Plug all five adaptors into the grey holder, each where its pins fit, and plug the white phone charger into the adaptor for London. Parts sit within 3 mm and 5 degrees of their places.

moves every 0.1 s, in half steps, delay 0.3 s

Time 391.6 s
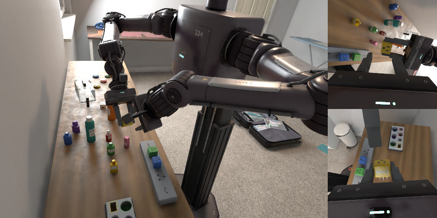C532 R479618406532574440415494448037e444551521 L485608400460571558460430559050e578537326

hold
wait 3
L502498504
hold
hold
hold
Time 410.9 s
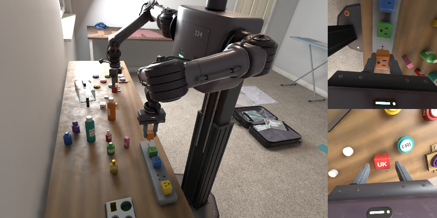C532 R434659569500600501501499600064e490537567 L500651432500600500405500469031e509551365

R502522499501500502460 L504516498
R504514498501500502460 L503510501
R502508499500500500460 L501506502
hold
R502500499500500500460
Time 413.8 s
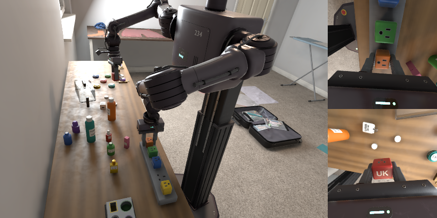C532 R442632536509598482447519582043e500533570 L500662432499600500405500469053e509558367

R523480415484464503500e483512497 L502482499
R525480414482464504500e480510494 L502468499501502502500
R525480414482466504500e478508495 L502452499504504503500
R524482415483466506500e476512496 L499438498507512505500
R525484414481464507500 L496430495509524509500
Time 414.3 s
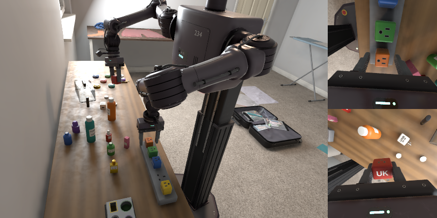C532 R448627514514595473423528557043e498534569 L500660432500600500405500469062e509557367

R524484415481466507500 L490430494514534515500
R524484417479466508500 L486432494519542520500
R525486414480466510500 L481436489519548522500e550452434
R525488414480466510500 L477438489518548524500
R526488416478468510500 L475438490517548530500
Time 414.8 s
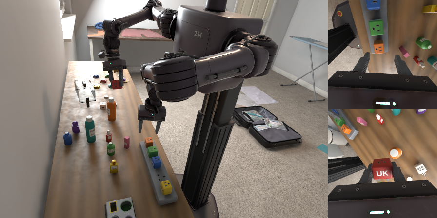C532 R454622491520590462407530523043e491537568 L498642431491599511401492490062e512546357

R526488416478468510500 L472438489516548532500
R526490416479468512500 L472438489514546533500
R525492414479468512500 L469438491511546537500
R526494416477470513500 L463442493509544538500
R527498418478472515500 L461448497510542539500e551494477
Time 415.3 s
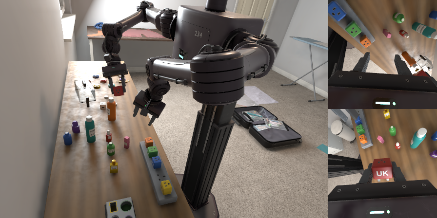C532 R460620467526584452403522486043e480539563 L490624428476591534412464531062e530536340

R527502423478472515500 L458462505508540540500
R525506428479474512500 L461474510506534539500
R520508444483480511500 L469488513504526531500
R517508461486486509500 L477496513502520523500
R512504479494492505500e483502484 L487500511502512514500
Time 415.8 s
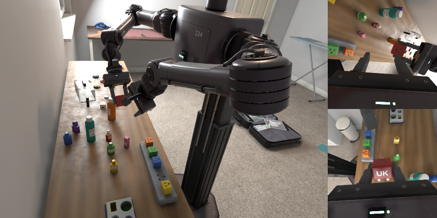C532 R467619444530577444410503456043e467544554 L479611427462575554450434556062e545534331

R507502492 L498502505501504506500
R504498498498500501500
L503498501
hold
hold
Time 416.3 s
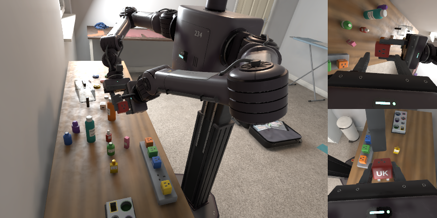C532 R470621436532574441415495448043e460547548 L474610430459568560468427560062e546538331

L500504504
L496512511501500502500
L491520518
L487526524
L484530528
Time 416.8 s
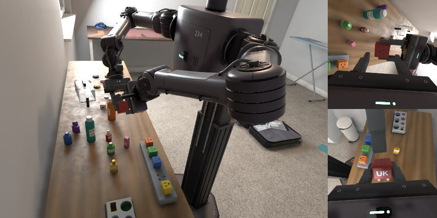C532 R470621436532573440415495448043e461547549 L473611431458568560468427560062e545538331

L484530528
L486524522
L492518515501500502460
L498510510503500501460
L501502502500500500460
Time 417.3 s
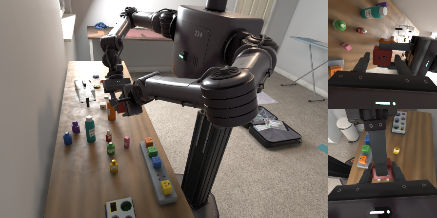C532 R470621436532573440415495448043e461547549 L469619438458568561468427560062e537544335

hold
L503498501
L503498501500500500460
L502498499500500500490
L502498499500500500490
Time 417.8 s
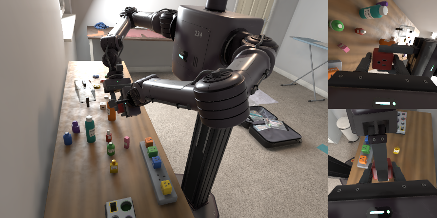C532 R470621436532573440415495448043e461547549 L468621439458567561468426560047e534546337

R504500498500500500515 L504498498501500502490
hold
L503498501
L503498501
L503498501500500500500
L504500498
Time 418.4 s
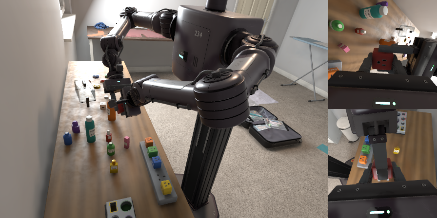C532 R470621436532573440415495448043e461547548 L468621439458567561468426560045e534546337

R503496501 L504498498
R498490505 L507492492e505486496
R494482514501500502500 L515484484
R488470530504500503500 L525480473499496494500
R479460548507502501500 L536480460499488485500
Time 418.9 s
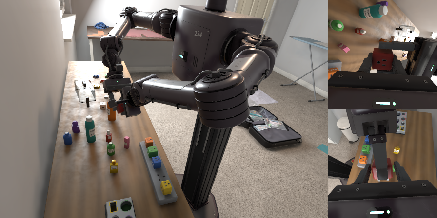C532 R470621437532573440415495448058e461547549 L468621439458567561468426560045e534546337

R468462567514504502500 L545484447498480477500
R456472583520506504496 L553496439496474469500
R448492599523510507500 L556510437493468463500
R443514607526512508500 L558522436492464460500e525478492
R441534608528510507500 L561530437492460460500e522480494
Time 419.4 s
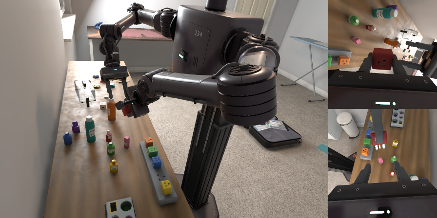C532 R463612450529578445414497450058e468542556 L476616429461574555452432556045e543540332

R441546608528510507500 L561532437490458461500
R444558605529512508500 L561536437487456464500
R447566601529512508500 L561540437486454467500
R449572598529512508500 L559542438484454468500
R452578594528512511500 L558544441483454470500e491500504
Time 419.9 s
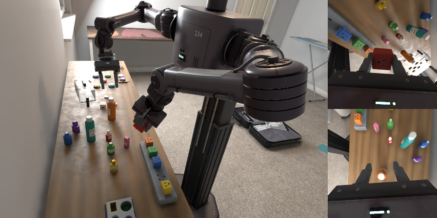C532 R446620479519591463409502459054e477540562 L492623411474589537414461534045e551535329

R455588586528514511500 L555548444482452473500
R461592575526514512500 L553550448482454476500
R471588559523510511500 L545548456481458480500
R479580544520508510500 L536544465483464484500
R488560526515508508500 L524534475488474488500
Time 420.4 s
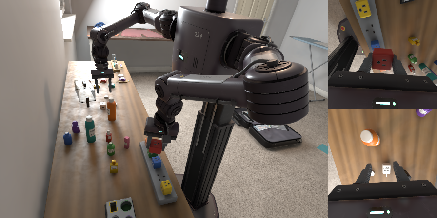C532 R432642505508599486404503472054e476541561 L508636395490599514401491494045e552536329

R495538513510506506500e480508487 L514522487492484493500
R500516504e487502491 L509510496496492497500
hold
hold
hold
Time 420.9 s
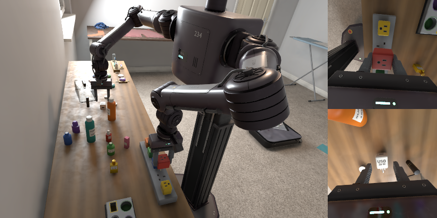C532 R427659514500600500402500479054e470545557 L514646388500600501405500469045e547541330

R502502499 L500506500
R502508499 L502514499
R504516498 L504524498
R506522499 L502532499498500501500
R506528499 L502534499
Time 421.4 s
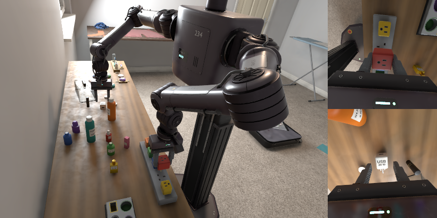C532 R427660514500600500402500479054e469545556 L514647388500600500405500469045e546541331

R502532499 L503532501
R502526499 L504526498500500500500
R504520500500500500460 L504518498
R503514501501500502460 L502510499
R502508499501500502460 L502504499
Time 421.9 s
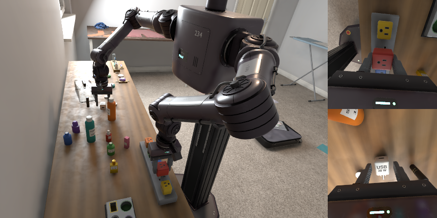C532 R428667513500600500402500478054e467548554 L514656388500600500405500469045e544547332

hold
R502498499500500500460
R503498501500500500463
hold
hold
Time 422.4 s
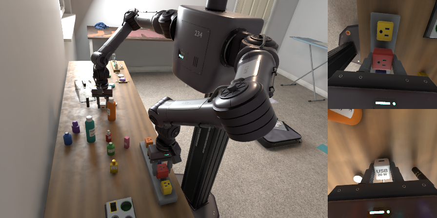C532 R428670513500600500402500478034e465549553 L514658388500600500405500469045e544548332

hold
R502486499 L502508499
R502474499 L502518499
R502456499 L502524499e490510507
R504438498 L502528499e492514506
R505426496497498499500 L502532499e502528504
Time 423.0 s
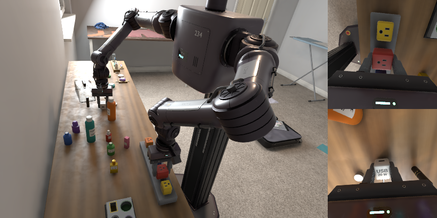C532 R428669513500600500402500478033e466549553 L514659388500600500405500469045e544549332

R507420488494496496500 L502534499e512538501
R513424476493496495500 L502532499
R517434465490494494500 L502530499
R524442453488494493500 L502520499
R529448444485492492500 L502510499500500500513
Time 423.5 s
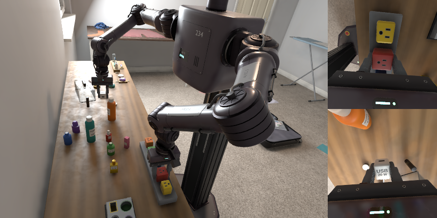C532 R429650512501600497403500477033e472543558 L515662388500600499405500469045e544552332

R534454437485492492500 L502504499
R538458435486492494500 L502500499
R539462434484492494500
R539466434483492493500
R539470434483492493500
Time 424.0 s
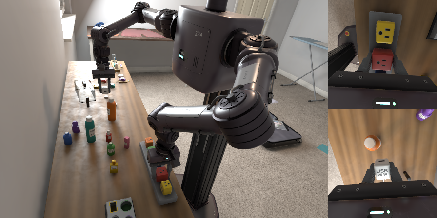C532 R436636497508598485405503470033e475541561 L514663387500600499405500469056e545553332

R540472432484494494500 L503496501
R541474429484494494500 L503492501
R541474429484492494500 L502484499
R540476432484492494500 L502468499503502501500
R540478432482492495500 L501452502504506503500
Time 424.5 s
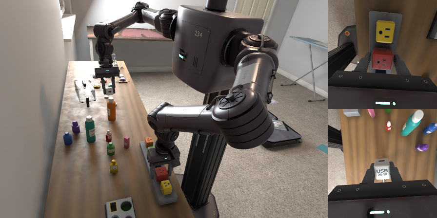C532 R447627479515594471407504463033e474541560 L514662388500600499405500469058e545553332

R542480431482492495500 L496436506507514505500
R542482431482494495500 L488424512511522508494
R541484429482494495500e488506488 L479422521513532514500e534456488
R541486429483494497500e468506475 L470426530519542520500e537462489
R539490428485494496500 L464430535520548524500
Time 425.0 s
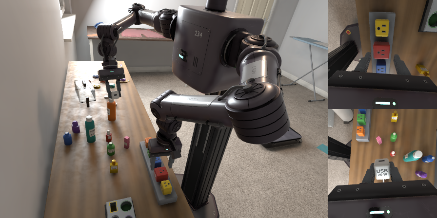C532 R458621459523588458411502455033e469543556 L513649389497600504403498477058e549547330

R541494429485494496500 L460432537519550526500
R541500433483494497500 L457436541516548528500
R536502441483494497500 L455438544515546531500
R527506456488496497500 L452440548514546533500
R521506470490498498500 L449442551513546536500e505492497
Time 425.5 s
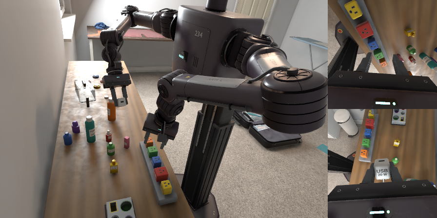C532 R470619437530578445414497450033e460546548 L502627399481594527406475521052e561537327

R514504482 L448448554512544539500e496494500
R505502493 L449456556510542539500
L449470556508538540500
R503500501 L453482554508534539500
L464492544504526531500
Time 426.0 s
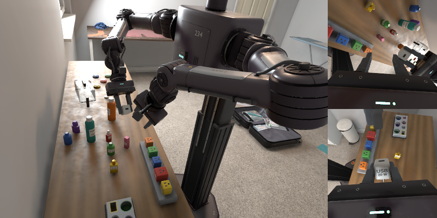C532 R474621429532573440415495448033e457549544 L489613412468582547433445550052e561536327

L475500532502518523500
L489504519502510514500
L497502508503504505500
L501500502501502502500
hold
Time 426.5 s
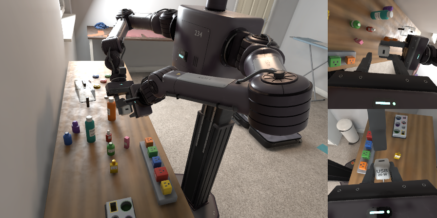C532 R474621429532573440415495448033e457549543 L478610423459569560466428560052e555540328

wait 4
R501500502
hold
hold
hold
L500504504
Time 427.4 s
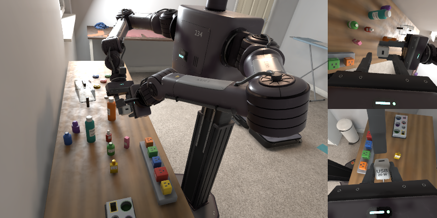C532 R474621430532573440415495448033e457549544 L478611424459568561468427560052e554541328

L496510511
L492518520
L488524526501498502500e464512513
L485528529
L483528528
L487524524
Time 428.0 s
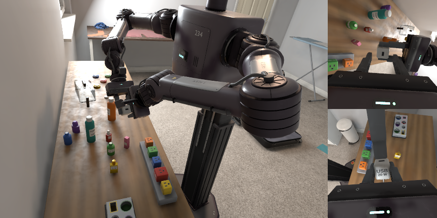C532 R474621430532573440415495448033e457549544 L476613426459568561468427560052e551543329

L493516517500500500460
L497508508498500501460
L501502502498500501460
hold
hold
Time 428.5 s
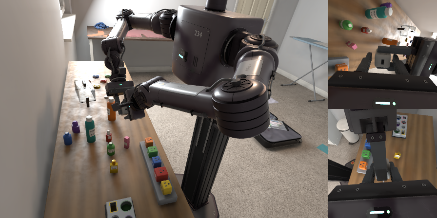C532 R474621430532573440415495448033e457549544 L472620433459568561467427560052e542547333

L502498499500500500460
R502498499500498500500 L502500499500500500490
L502498499500500500490
R504498500500500500515 L504498500500500500490
hold
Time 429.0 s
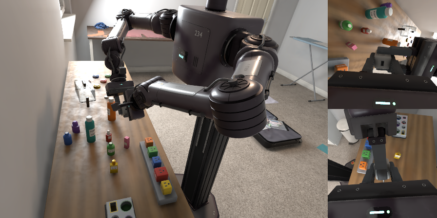C532 R474621430532573440415495448033e457549544 L471621434458568560468427560036e541547333

hold
hold
hold
hold
R503498501
